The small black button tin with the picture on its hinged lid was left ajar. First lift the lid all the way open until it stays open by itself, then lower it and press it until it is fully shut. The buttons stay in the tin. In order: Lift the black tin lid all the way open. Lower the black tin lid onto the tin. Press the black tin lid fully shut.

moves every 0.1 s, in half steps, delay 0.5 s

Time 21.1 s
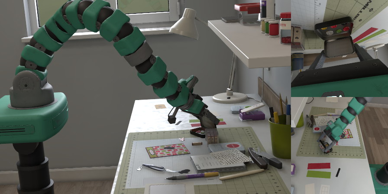C513 R550630695565563543445501583087e473540653

hold
hold
R500496500498500502500
R502492502492500511500
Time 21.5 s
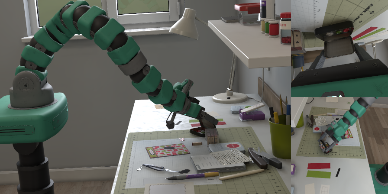C513 R549631695569556546445501583087e471544650

R504488503489500519500
R506484503487500520500
R506484503485500520500
R506486503485500518500e532448559
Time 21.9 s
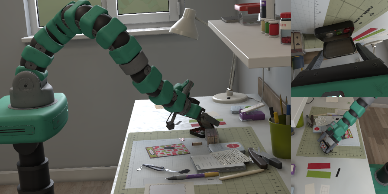C513 R549631695568557545444500583101e472544650

R506490501488500517500e531462559
R506490503490500517500e528466564
R506490503490500515500e524472566
R506488501488502515500e519476569
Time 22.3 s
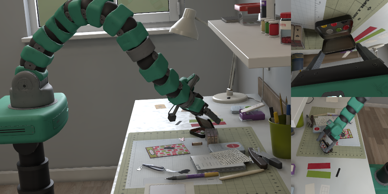C513 R551629695558571539444500583101e481530662

R506492501490502515500e514486562
R504494503492500511500e511496550
R500498502495500507500
hold
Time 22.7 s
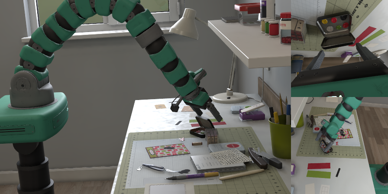C513 R552627696548581533444500583101e487522675

hold
hold
R498496500500500500460
R498496500500500500460
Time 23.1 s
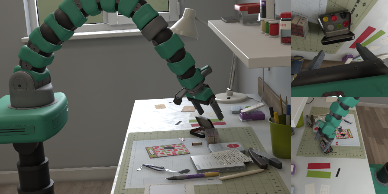C513 R552627697540587527444500583101e490521686

R500496500500500500460
hold
R500498500500500500460
R498498500500500500461
hold
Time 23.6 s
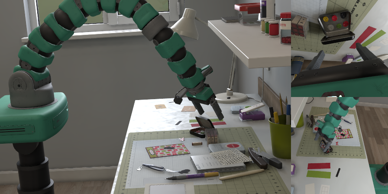C513 R552627697540587527444500583101e490521686

hold
hold
hold
R498498500
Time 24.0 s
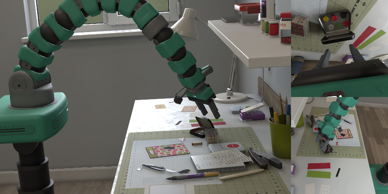C513 R552627697540588527444500583061e490521686

R477502489497506504500
R453506478494512511500
R451512477495510509500
R464520481
R472524486
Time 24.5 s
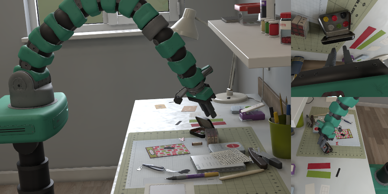C513 R552627696540588527444500583022e490521686

R477522489
R485520492
R491516495
R492512497
